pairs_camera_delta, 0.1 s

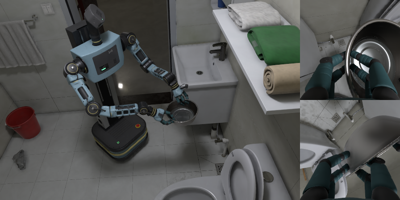R 145 134 1512, 85 37 36, 35 -93 13, 2, tips 18 -6 128, 19 12 129, -19 6 130, -19 -7 130. L 254 23 1611, 56 80 23, -39 50 -77, 0, tips 19 7 129, 19 -5 130, -19 -7 129, -19 7 129. Camera 1861, -10 -72 -69

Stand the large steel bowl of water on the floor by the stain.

R: position x=+0 y=+1 z=+3 rotation rx=+0.4 ry=+0.0 rz=-1.5 grip=-2 thumb thumb_x=-1 thumb_y=+15 thumb_z=-8 index index_x=+0 index_y=-12 index_z=-5 middle middle_x=+0 middle_y=-34 middle_z=-28 ring ring_x=+0 ring_y=+33 ring_z=-25 | L: position x=+1 y=+3 z=+4 rotation rx=+0.0 ry=-0.3 rz=+0.3 thumb thumb_x=+0 thumb_y=-21 thumb_z=-13 index index_x=+0 index_y=+29 index_z=-20 middle middle_x=+0 middle_y=+25 middle_z=-16 ring ring_x=+0 ring_y=-26 ring_z=-17
